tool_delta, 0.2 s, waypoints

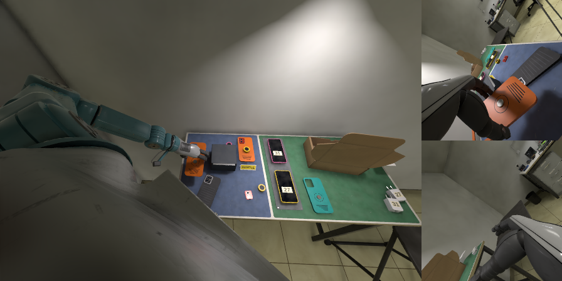R 497 625 -282, 12 -11 99, 99 11 -11, 96, tips 15 -12 123, 21 106 124, 4 106 125. L -68 630 392, 14 95 28, -99 11 13, 75, tips 15 -1 124, 21 -91 125, 4 -92 125. Base. Head 42 52. Camera 728, 0 79 61, 100 0 0

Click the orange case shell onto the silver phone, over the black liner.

R500500500 L499499500500500500486t500485500i500510500m500505500 B500500500
